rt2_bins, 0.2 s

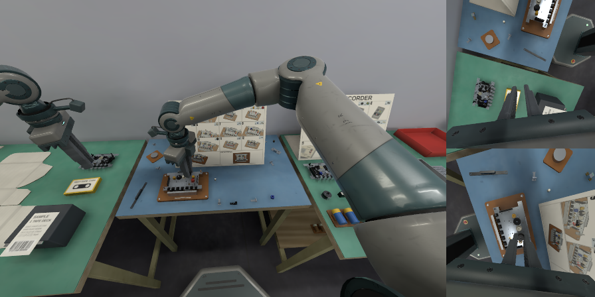R 508 111 68, 0 0 -100, 92 -39 0, 15. L 497 432 171, 0 0 -100, -92 -40 0, 20. Base. Camera 137 -3 559, 71 -5 -70, -7 -100 0

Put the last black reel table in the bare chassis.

0 128 128 125 128 128 128 255 128 128 128 128 128 128 216 128 128 128
